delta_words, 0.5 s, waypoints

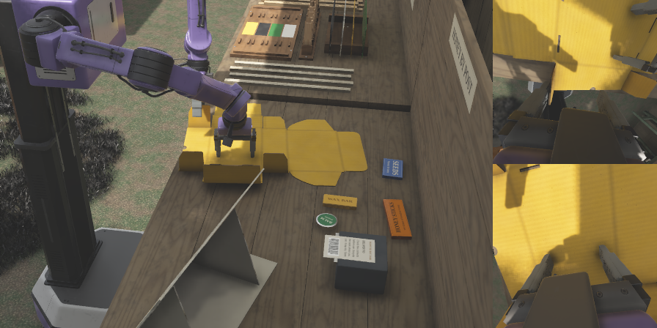R -30 993 1519, 1 97 24, 100 0 -2, 90. L -145 927 1656, 0 95 -30, -2 -30 -95, 91. Base. Camera 1011, 0 56 83, 100 0 0

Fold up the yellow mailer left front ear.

R down 14 away 3 tipaway 1 L right 1 down 39 near 64 tipaway 0 close 1 B500500500
